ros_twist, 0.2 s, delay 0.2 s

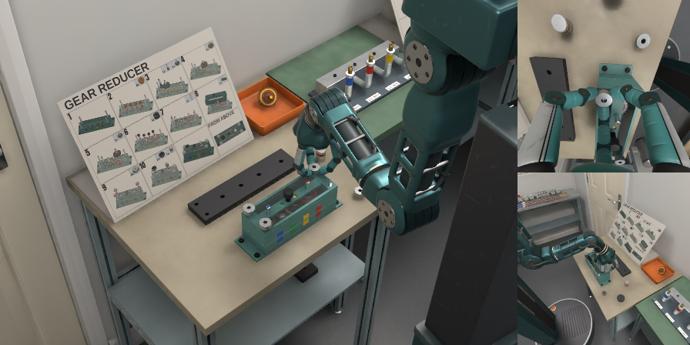R 435 -40 95, 0 0 -100, -95 31 0, 23, tips 0 -20 151, 17 10 151, -16 9 151. Base. Camera -499 666 1243, 61 -36 -71, -52 -85 -1

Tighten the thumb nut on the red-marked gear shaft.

twist: {linear: {x: 0.000, y: -0.002, z: 0.002}, angular: {x: 0.00, y: 0.00, z: -0.13}}
gripper: {position: 0.007}
thumb: {thumb_x: 0.000, thumb_y: 0.014, thumb_z: -0.008}
index: {index_x: -0.008, index_y: -0.007, index_z: -0.006}
middle: {middle_x: 0.014, middle_y: -0.007, middle_z: -0.009}
cmd_vel: {linear: {x: 0.000, y: 0.000}, angular: {z: 0.00}}
